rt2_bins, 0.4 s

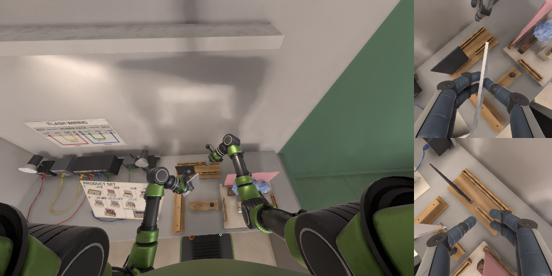R 533 -43 1021, 26 33 -91, 76 -65 -2, 23, tips 0 -21 145, 12 20 147, -12 19 146. L 379 79 1059, 39 -29 -88, -73 -68 -10, 0, tips 0 7 144, 12 -9 146, -12 -9 146. Base. Camera 107 -5 1830, 60 -4 -80, -6 -100 0

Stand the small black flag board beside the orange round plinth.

0 130 178 113 129 114 185 208 128 128 128 128 128 128 128 128 128 128 128 128 128 128 128 255 128 128 128 128 128 128 128 128 128 128 128 128
